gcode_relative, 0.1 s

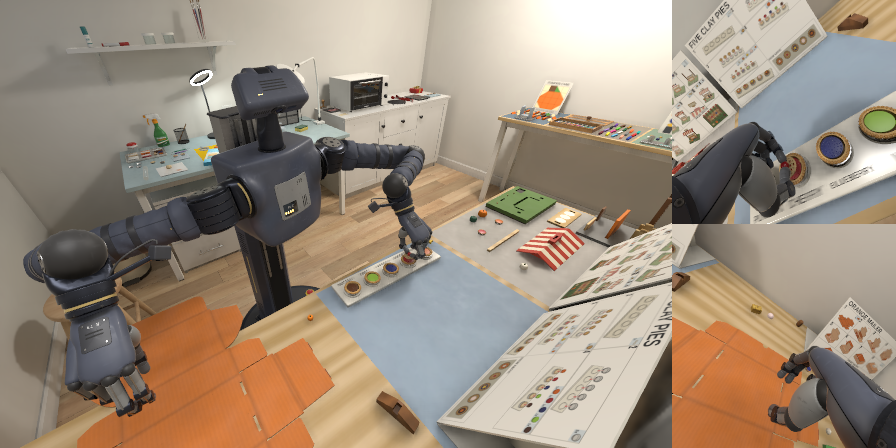R 310 -520 171, 0 0 -100, 93 -37 0, 39, tips 15 20 125, 23 74 126, 6 74 126, -10 40 66, -21 39 60. L 451 149 41, 0 0 -100, -97 25 0, 1, tips 18 -34 106, 19 -56 109, 7 -44 66, -10 -41 59, -22 -41 54. Base. Camera 695 -490 621, -53 63 -57, 78 63 -3

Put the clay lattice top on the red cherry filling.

T1 G91 G1 X0.0 Y0.0 Z0.0 A0.0 B0.0 C0.0 S39.4
T2 G91 G1 X0.0 Y0.0 Z-1.8 A0.0 B0.0 C0.0 S0.0
